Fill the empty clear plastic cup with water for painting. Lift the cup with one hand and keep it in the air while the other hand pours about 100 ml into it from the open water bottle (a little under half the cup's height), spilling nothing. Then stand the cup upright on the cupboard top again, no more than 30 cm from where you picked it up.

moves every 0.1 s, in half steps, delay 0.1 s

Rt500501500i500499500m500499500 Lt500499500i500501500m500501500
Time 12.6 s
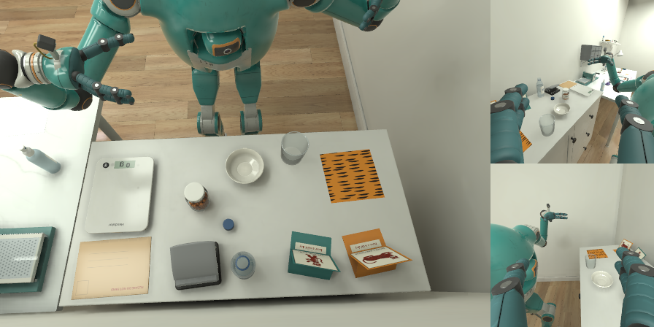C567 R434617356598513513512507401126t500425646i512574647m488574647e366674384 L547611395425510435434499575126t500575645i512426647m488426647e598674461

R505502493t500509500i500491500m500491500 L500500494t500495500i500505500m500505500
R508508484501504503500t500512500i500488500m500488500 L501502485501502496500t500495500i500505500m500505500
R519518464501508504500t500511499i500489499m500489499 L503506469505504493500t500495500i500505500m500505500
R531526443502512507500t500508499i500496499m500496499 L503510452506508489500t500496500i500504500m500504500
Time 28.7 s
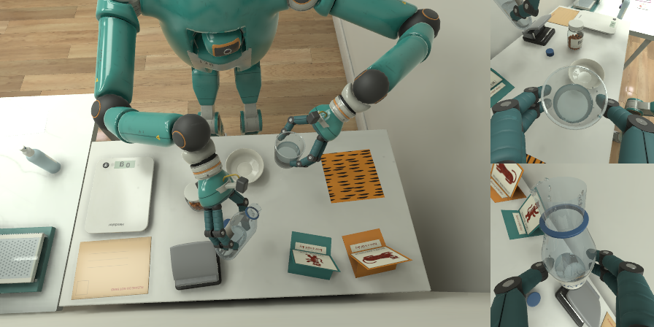C567 R490658276536563431447453429047t500465645i512528647m488531647e411653353 L524669336433569472462500592065t500544645i512462647m488462647e610640411

R503524469520510469500 L520534528500512500500
R503528469522510470500 L516536521502512501500
R504532472521508471500 L512536515503510499500
R503534474519508471500 L505530508
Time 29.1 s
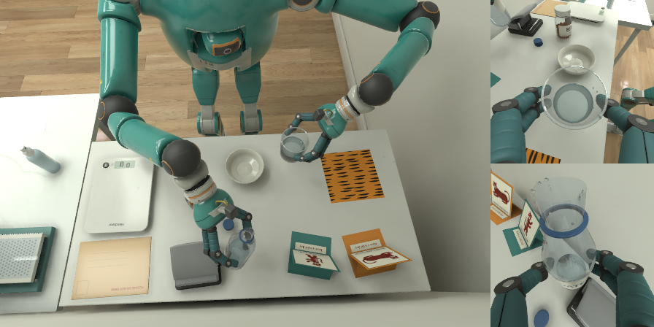C567 R491663270545563438436475428047t500465645i512528647m488531647e414655354 L528676341431568478469500595065t500544645i512462647m488462646e611642415

R504538478518508473500 L502526505
R503546480514506479500 L503522503e501502504
R504550484506504489500 L502516501
R502544490 L502512501
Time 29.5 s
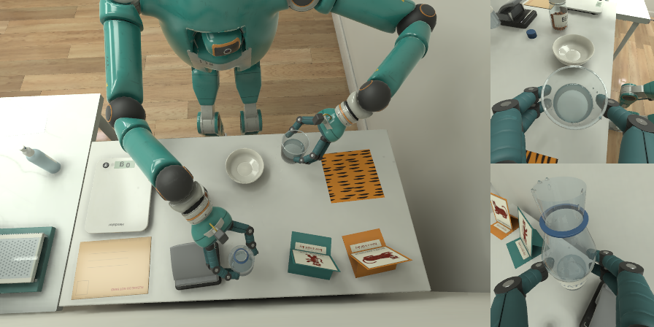C567 R492672265554562443429498430047t500465645i512528647m488531647e417658355 L529682342431569479471500596065t500544645i512462647m488462646e610644417

R501528496 L499508502
R502514501500500500500 L499504502
R499508502 L500504500
hold
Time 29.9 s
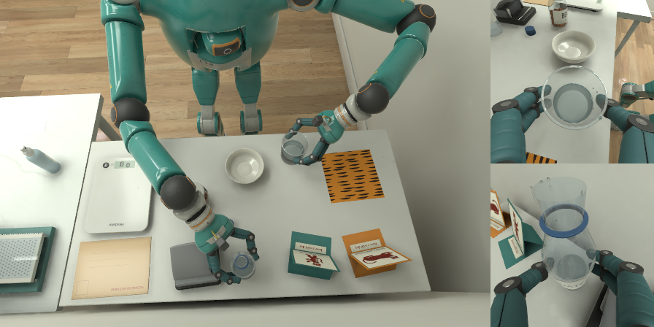C567 R492679264555561443428500430047t500465645i512528647m488531647e418661356 L529684342431569479471500596065t500544645i512462647m488462646e610644417

hold
hold
hold
Rt500506499i500495499m500495499 L502500501t500494500i500505500m500505500
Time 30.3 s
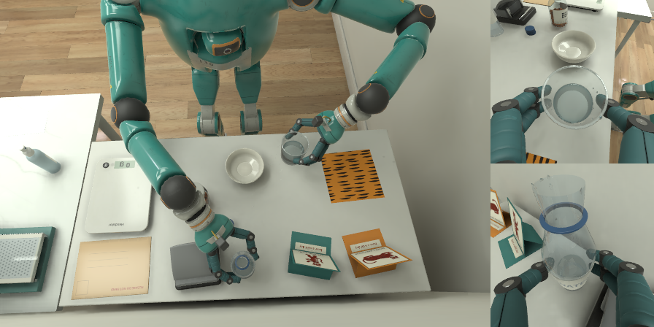C567 R492679264555561443428500430047t500465645i512528647m488531647e418661356 L529684342431569479471500596065t500544645i512462646m488462646e610645417

Rt500501500i500499500m500499500 L502498501t500499500i500501500m500501500
Rt500499500i500501500m500501500 Lt500501500i500499500m500499500
R497500501t500498500i500503500m500503500 L500498500t500502500i500498500m500498500
Rt500497500i500504500m500504500 L502496501t500503500i500496500m500496500
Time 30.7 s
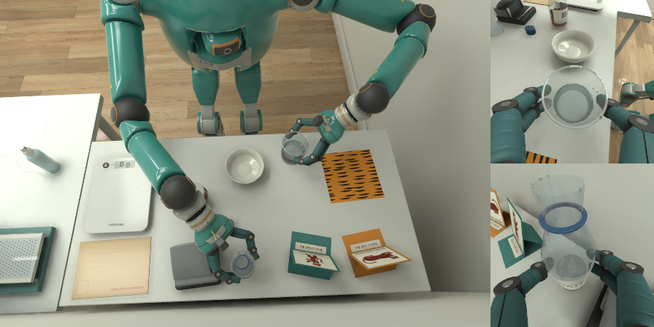C567 R492679264555561443428500430050t500464645i512529647m488532647e418661356 L529684343431569479471500596067t500545645i512461647m488461647e610644417

R497496503t500495500i500507500m500506500 L506494502t500505500i500493500m500493500
R493490508t500487500i500516500m500513500 L509490503t500513500i500485500m500485500
R488484515t500483500i500520500m500518500 L516484504t500515500i500482500m500482500
R479474522t500489500m500514500 L525472507
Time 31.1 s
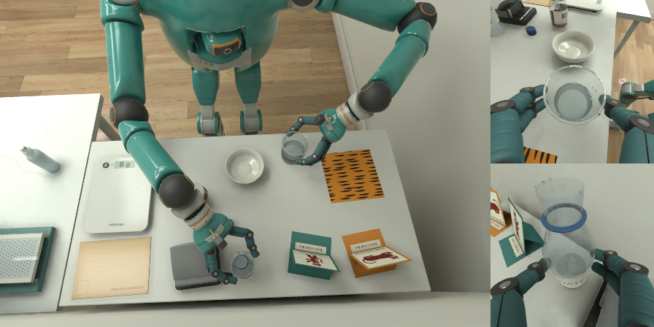C567 R491678265555562443428500430064t500457646i512537647m488539647e417662356 L530682343431569479471500596082t500552646i512453647m488453647e611643418

R471462528t500495500 L535460510
R464448536 L544444514
R462438540e451494499 L548434515t500499500
R466440535 L544436514
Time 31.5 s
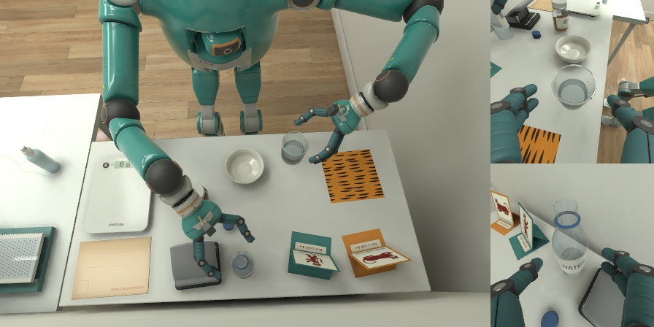C567 R485670271555561443428500430089t500446646i512552647m488552647e409663357 L538674345431569479471500596105t500562646i512440647m488440647e613636423

R473450528 L535446510500502500500
R482462519 L523460506
R490476511 L513476505t500501500
L506490502
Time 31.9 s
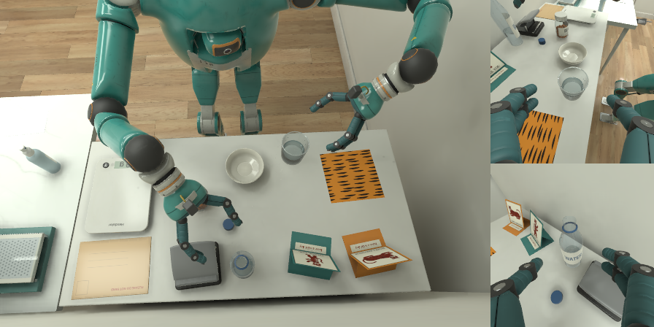C567 R479659277555561443428500430089t500446646i512553647m488553647e402661357 L546662347431569480472500596104t500561646i512440647m488440647e614632428

hold
R500500500
hold
hold
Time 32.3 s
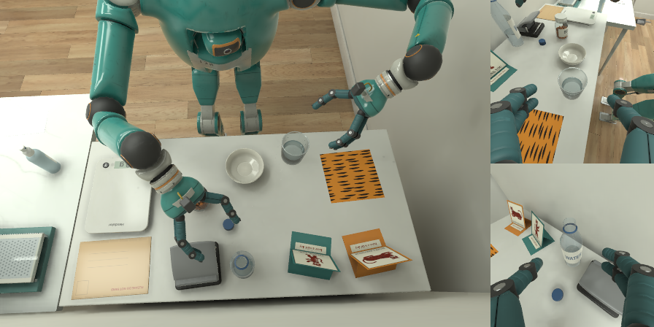C567 R478658278555562443428500430089t500446646i512553647m488553647e402661357 L546661348431569480472500596105t500562646i512440647m488440647e614631428

hold
hold
hold
hold
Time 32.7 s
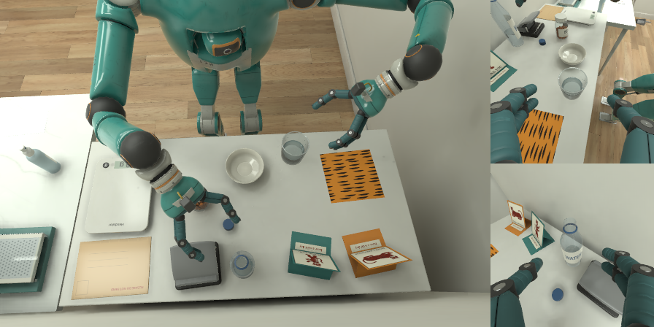C567 R478658278555562443428500430089t500446646i512553647m488553647e402661357 L546661348431569480472500596105t500562646i512440647m488440647e614631428

hold
hold
hold
hold
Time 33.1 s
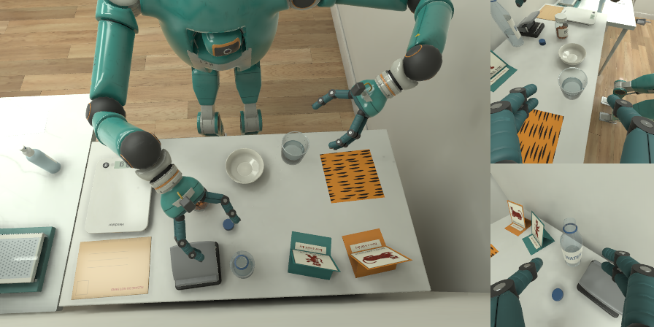C567 R478658278555562443428500430089t500446646i512553647m488553647e402661357 L546661348431569480472500596105t500562646i512440647m488440647e614631428

hold
hold
hold
hold
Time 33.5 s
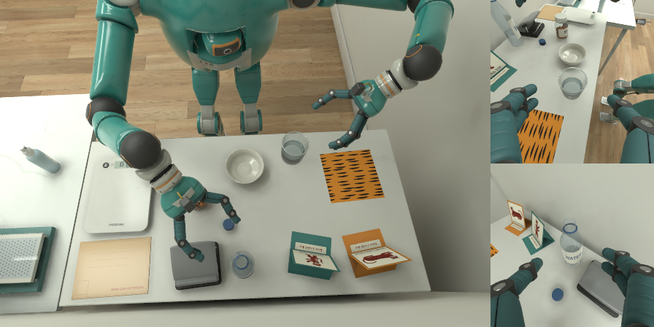C567 R478658278555562443428500430089t500446646i512553647m488553647e402661357 L546661348431569480472500596105t500562646i512440647m488440647e614631428

done
